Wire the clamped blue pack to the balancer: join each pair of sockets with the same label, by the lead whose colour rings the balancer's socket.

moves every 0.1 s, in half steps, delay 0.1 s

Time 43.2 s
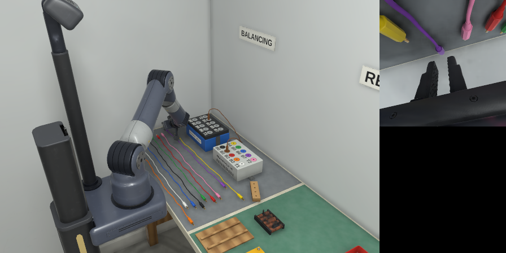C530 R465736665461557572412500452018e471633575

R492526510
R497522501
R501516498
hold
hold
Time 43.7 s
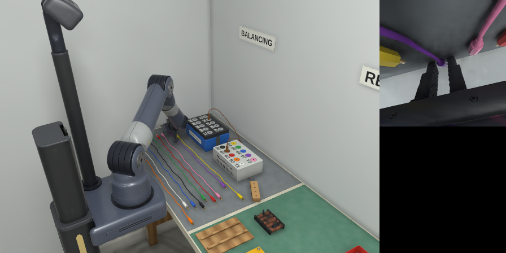C530 R464741667461557572412500452017e470640578

R501502498498500499482
R501500498
hold
hold
hold
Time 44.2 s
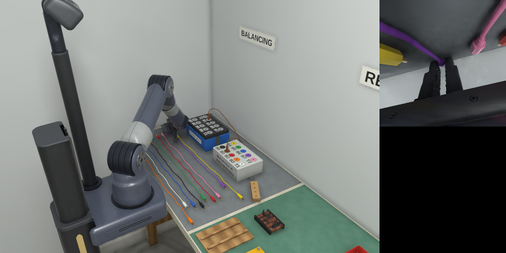C530 R464741667461557572412500452010e470640578

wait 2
R497480497
R498456495498498499500
R498430495491492495500
R498418493483484489500
R499412491478480485500
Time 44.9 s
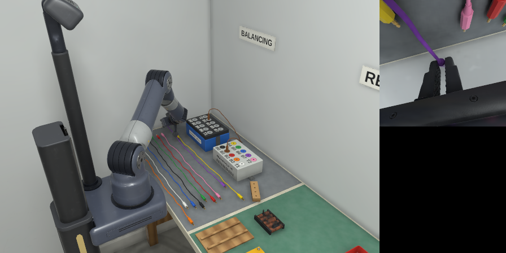C530 R463731667460562568414500449010e469633576

R504416489474480484500
R509420487473478481500
R517426483474478479500
R524428477476480478500
R530436473477480476500
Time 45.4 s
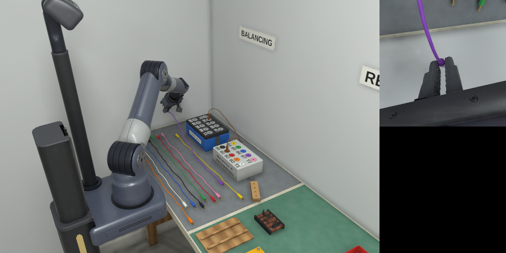C530 R466712664460580545425500434010e465621569

R537440471477478476500
R544448470477478476500
R550456466480480475500
R555464463481480476500
R561470459480478473500
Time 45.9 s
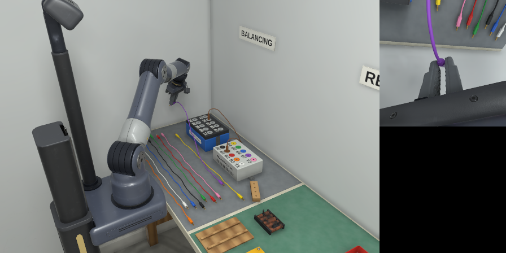C530 R478696656475595519440500420010e465619567

R563478458481478471500
R565486459483478472500
R567490459485480473500
R569494460485480471500
R570494458488478470500
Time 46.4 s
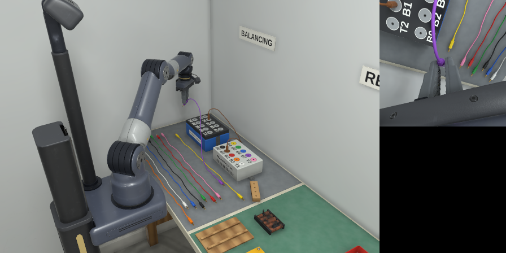C530 R496692645499600500456500410010e467619567

R570494458488478470500
R571492459491480469500
R571494459491480469500
R574494458491480469500
R579496457493478467500
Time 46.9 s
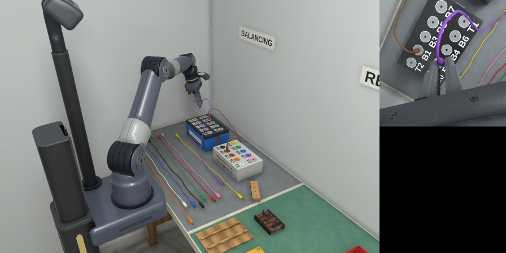C530 R515690635527596493475500403010e468615563

R579502457495478468500
R576518458495480468500
R567540464497482469500
R545558477500486478500
R520566488500494489500
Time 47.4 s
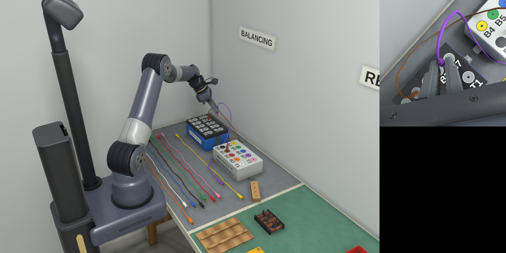C530 R535696625554584496493500400010e470611558

R504560495
R499546497
R499522497
R500506496
hold
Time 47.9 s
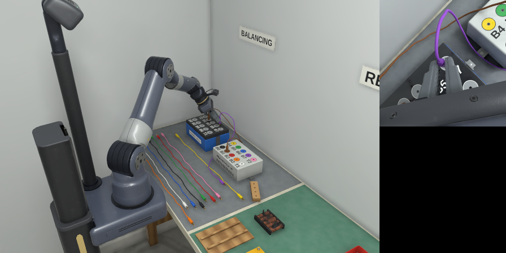C530 R536708624557582497495500400010e472615562

hold
hold
hold
hold
R501510498501500498500
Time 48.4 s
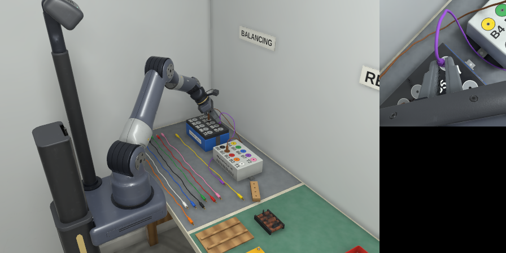C530 R536708624556582497494500400010e472615562

R505520498500500496500
R505522498
R501514496
R500510496
R499510497
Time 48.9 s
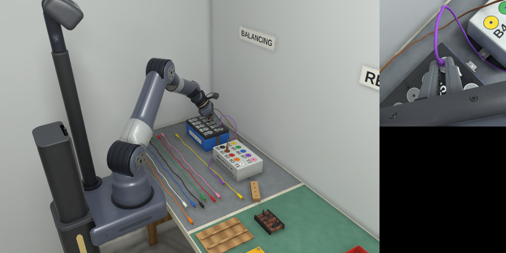C530 R537713624558581496495500400010e473617563

hold
hold
hold
R499506497
R499512497
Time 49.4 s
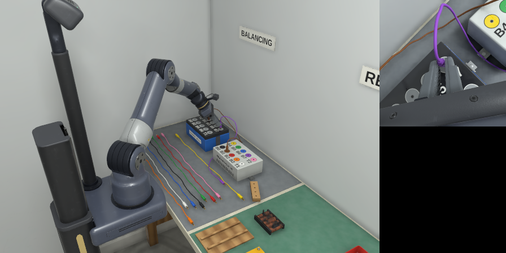C530 R537714624558581496494500400010e473618564

R501520498
R501524498501498503500
R501526496500498504500
R501524496500500504500
R501524496
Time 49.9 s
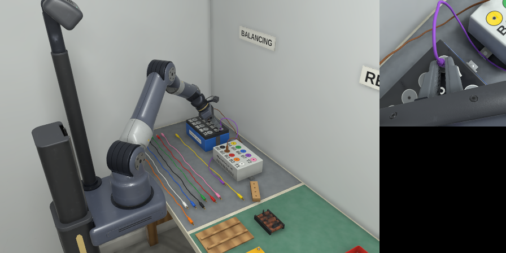C530 R537717624558581497495500400010e473619565

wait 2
R501516498
R499510497499500502500
R499502497
R499496497500500500500
R499494497
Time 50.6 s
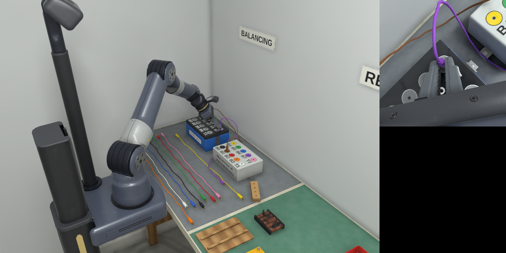C530 R537717624559581497495500400010e473619565

hold
hold
R499494497500500500510
hold
hold
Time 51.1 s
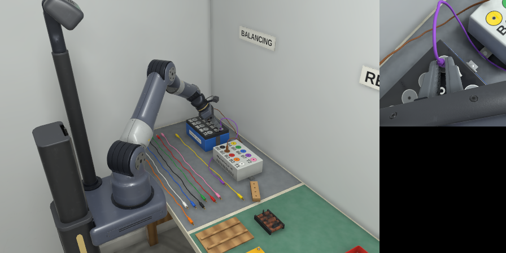C530 R537717624558581497495500400015e473619565

hold
R493476497
R482434497
R478406496497498501500
R485404490494494504500
